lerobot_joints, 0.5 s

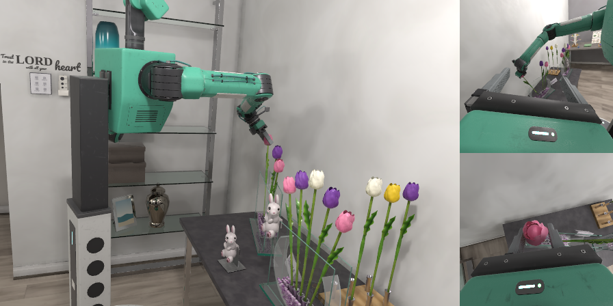R joints 91 5 -112 69 -120 83 90, 756 -55 1189, 48 -43 -77, -38 -89 26, 46. L joints 9 36 40 124 124 -90 125, 403 358 1460, 32 -95 -7, -87 -26 -41, 110. Torso joints 916. Base. Camera -475 -1342 1528, 59 77 -23, 80 -59 8
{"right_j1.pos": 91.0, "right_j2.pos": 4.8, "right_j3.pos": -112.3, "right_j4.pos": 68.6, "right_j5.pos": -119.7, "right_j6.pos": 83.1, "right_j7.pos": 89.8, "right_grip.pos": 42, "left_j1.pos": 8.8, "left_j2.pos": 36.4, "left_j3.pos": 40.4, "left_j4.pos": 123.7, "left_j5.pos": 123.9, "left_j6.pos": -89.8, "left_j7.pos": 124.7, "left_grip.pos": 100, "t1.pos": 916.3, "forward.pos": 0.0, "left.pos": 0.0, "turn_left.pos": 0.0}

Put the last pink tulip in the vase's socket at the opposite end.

{"right_j1.pos": 89.6, "right_j2.pos": 4.1, "right_j3.pos": -113.0, "right_j4.pos": 67.2, "right_j5.pos": -120.3, "right_j6.pos": 82.4, "right_j7.pos": 89.8, "right_grip.pos": 36, "left_j1.pos": 8.8, "left_j2.pos": 36.4, "left_j3.pos": 40.4, "left_j4.pos": 123.7, "left_j5.pos": 123.9, "left_j6.pos": -89.8, "left_j7.pos": 124.7, "left_grip.pos": 100, "t1.pos": 916.3, "forward.pos": 0.0, "left.pos": 0.2, "turn_left.pos": 0.0}
